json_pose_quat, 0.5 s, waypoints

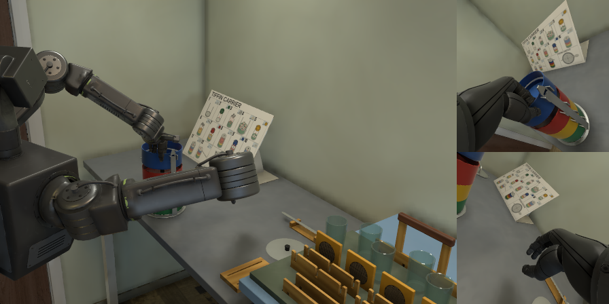R 624 -220 131, 20 4 -98, 96 21 21, 19, tips 13 24 105, 20 55 106, 6 55 106, -8 33 56, -18 33 50. L 580 28 214, 15 13 -98, -87 -46 -19, 0, tips 13 -33 104, 18 -42 106, 3 -40 105, -11 -42 103, -23 -50 91. Base. Camera -497 -924 820, 77 51 -38, 55 -83 2
{"right": {"position": [0.624, -0.220, 0.131], "rotation": [0.066, 0.625, 0.773, 0.080], "gripper": 0.019, "thumb": [0.013, 0.024, 0.105], "index": [0.020, 0.055, 0.106], "middle": [0.006, 0.055, 0.106], "ring": [-0.008, 0.033, 0.056], "little": [-0.018, 0.033, 0.050]}, "left": {"position": [0.580, 0.028, 0.214], "rotation": [0.095, -0.855, 0.510, -0.030], "gripper": 0.000, "thumb": [0.013, -0.033, 0.104], "index": [0.018, -0.042, 0.106], "middle": [0.003, -0.040, 0.105], "ring": [-0.011, -0.042, 0.103], "little": [-0.023, -0.050, 0.091]}, "base": [0.000, 0.000, 0.000]}

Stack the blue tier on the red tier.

{"right": {"gripper": 0.018}, "left": {"position": [0.581, 0.029, 0.202], "rotation": [0.102, -0.854, 0.508, -0.048], "thumb": [0.014, -0.066, 0.084], "index": [0.015, -0.021, 0.094], "middle": [0.004, -0.032, 0.100], "ring": [-0.010, -0.037, 0.101], "little": [-0.023, -0.051, 0.091]}, "base": [0.000, 0.000, 0.001]}
